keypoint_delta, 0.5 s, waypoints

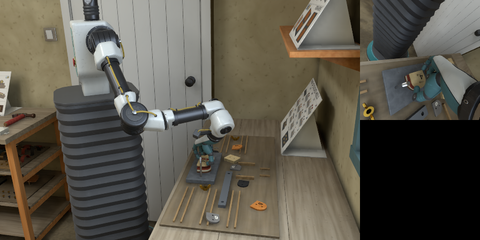R 68 627 1294, 0 100 0, -53 0 85, 33, tips 16 14 110, 16 79 109, 6 45 63, -10 42 56, -22 41 51. Base. Camera 1486, -1 32 95, 100 4 0

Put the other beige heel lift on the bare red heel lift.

R500508500498500504502500497t500499500i500499500m500500500r500500501l500500500 B500500500
